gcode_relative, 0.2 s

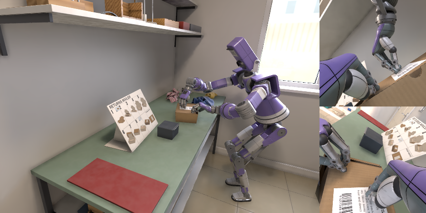R 599 34 894, -1 0 -100, 61 80 0, 0, tips 16 48 121, 22 51 126, 7 48 124, -12 50 122. L 539 113 884, 79 -10 -61, -60 8 -80, 0, tips 13 -50 122, 22 -51 126, 3 -52 126, -13 -47 122. Base. Camera 764 1480 1410, 3 -94 -34, -100 -4 2

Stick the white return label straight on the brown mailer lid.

T1 G91 G1 X21.9 Y-2.8 Z0.2
